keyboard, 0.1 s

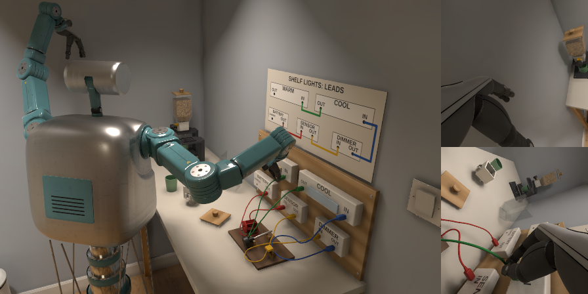R 206 505 1078, 38 91 19, -43 -1 90, 0, tips 17 36 125, 17 52 126, 6 44 74. L -689 121 1603, 0 100 0, -21 0 -98, 96, tips 15 12 123, 21 -106 124, 4 -106 125. Base. Camera 706, 0 34 94, 100 0 0

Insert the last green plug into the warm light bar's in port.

R> d2 r1 w1 q1 thumb 0 1 -1 index 0 -1 0
